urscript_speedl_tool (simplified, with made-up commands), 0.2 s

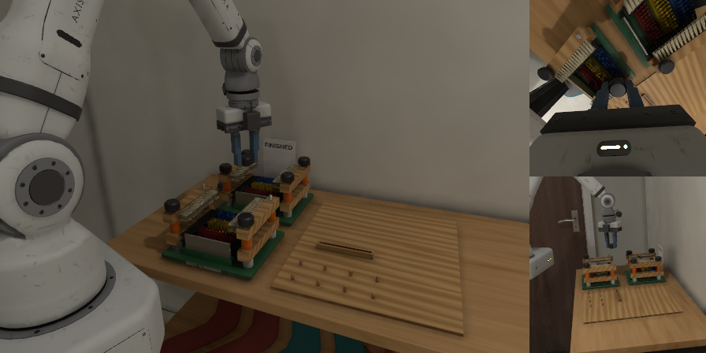R -49 294 830, 0 100 1, 86 -1 51, 30. Camera 491, -1 38 93, 100 2 0

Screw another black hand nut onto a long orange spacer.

speedl(in_tool([-0.139, 0.057, 0.084, 0.03, 0.00, -1.03]), a=5)
rq_move(254)
